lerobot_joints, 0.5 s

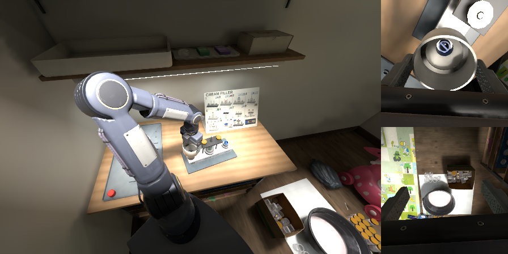R joints -20 -8 -25 102 -24 85 26, 326 -344 342, 0 0 -100, 47 88 0, 110. L joints 71 8 58 124 -34 53 -172, 322 322 174, 0 0 -100, -1 -100 0, 91. Torso joints 556. Base. Head 43 47. Camera 30 55 749, 50 46 -73, 68 -73 0
{"right_j1.pos": -20.0, "right_j2.pos": -8.1, "right_j3.pos": -24.7, "right_j4.pos": 101.8, "right_j5.pos": -23.6, "right_j6.pos": 84.6, "right_j7.pos": 25.8, "right_grip.pos": 100, "left_j1.pos": 70.6, "left_j2.pos": 7.7, "left_j3.pos": 58.5, "left_j4.pos": 123.7, "left_j5.pos": -33.9, "left_j6.pos": 52.7, "left_j7.pos": -172.0, "left_grip.pos": 82, "t1.pos": 555.9, "forward.pos": 0.0, "left.pos": 0.0, "turn_left.pos": 0.0, "pan.pos": 42.9, "tilt.pos": 47.2}

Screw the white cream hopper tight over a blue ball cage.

{"right_j1.pos": -20.0, "right_j2.pos": -8.1, "right_j3.pos": -24.7, "right_j4.pos": 102.0, "right_j5.pos": -23.6, "right_j6.pos": 84.4, "right_j7.pos": 25.8, "right_grip.pos": 100, "left_j1.pos": 81.3, "left_j2.pos": 11.5, "left_j3.pos": 71.8, "left_j4.pos": 124.0, "left_j5.pos": -38.6, "left_j6.pos": 55.2, "left_j7.pos": -171.5, "left_grip.pos": 96, "t1.pos": 556.8, "forward.pos": -0.1, "left.pos": 0.0, "turn_left.pos": 0.0, "pan.pos": 42.9, "tilt.pos": 47.2}
